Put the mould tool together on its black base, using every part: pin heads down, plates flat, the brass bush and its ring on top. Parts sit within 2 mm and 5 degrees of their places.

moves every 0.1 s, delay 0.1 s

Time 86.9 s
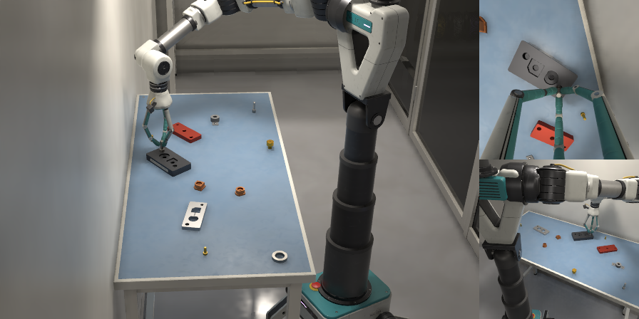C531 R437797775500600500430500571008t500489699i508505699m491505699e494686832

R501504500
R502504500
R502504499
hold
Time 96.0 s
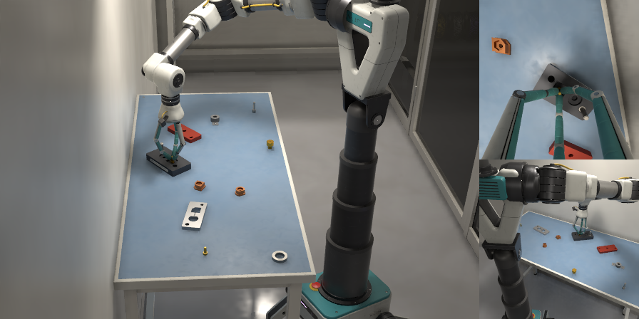C531 R447801759500600500430500571003t500493699i508505699m494504699e492689826

R501502500
R501503499
R501502499
hold
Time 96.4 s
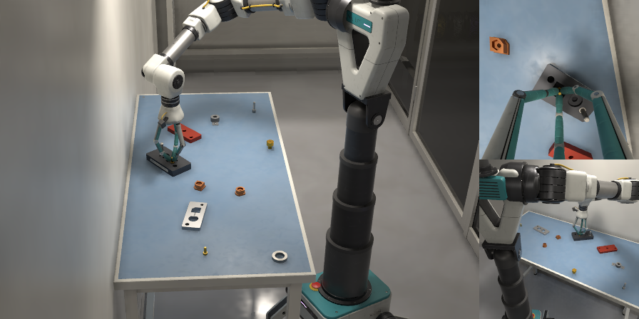C531 R447802759500600500430500572003t500493699i508505699m494504699e491689826

hold
R502499500
hold
hold
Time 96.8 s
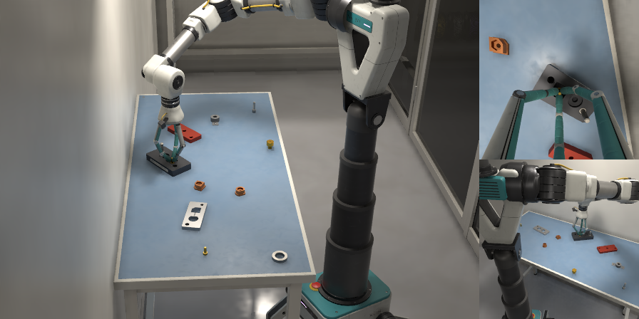C531 R447802759500600500430500571003t500493699i508505699m494504699e491689826

hold
Rt500505499i492496497m508496497
Rt500502500i497499499m503499499
Rt500499500i501500500m499500500
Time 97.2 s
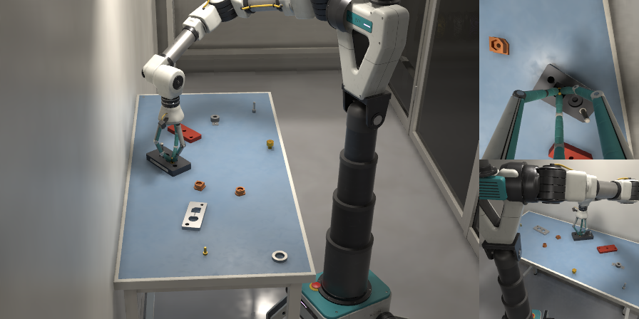C531 R447802759500600500430500571004t500492700i508505699m493504699e491689826

Ri501501500m499501500
Rt500498499i501501500m498501500
Rt500498500i502501500m498501500
Rt500494500i505503500m494503500
